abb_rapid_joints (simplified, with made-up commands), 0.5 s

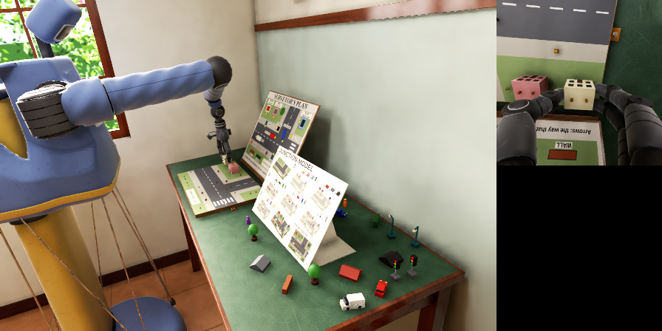R joints 95 -14 -111 78 -68 5 89, 684 340 74, 6 1 -100, -8 100 1, 45, tips 0 -35 177, 15 33 178, -15 33 178. Torso joints 759. Base. Camera 384 -1256 702, 23 89 -39, 95 -29 -10
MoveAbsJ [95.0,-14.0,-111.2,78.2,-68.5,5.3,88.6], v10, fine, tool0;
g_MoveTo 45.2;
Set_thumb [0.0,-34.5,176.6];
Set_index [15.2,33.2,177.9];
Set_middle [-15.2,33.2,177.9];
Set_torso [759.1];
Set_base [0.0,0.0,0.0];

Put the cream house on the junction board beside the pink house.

MoveAbsJ [94.4,-14.4,-111.9,77.3,-68.6,4.8,88.6], v30, fine, tool0;
g_MoveTo 30.3;
Set_thumb [0.0,-24.7,174.4];
Set_index [15.2,25.7,176.1];
Set_middle [-15.2,25.7,176.0];
Set_base [-0.2,0.1,0.0];
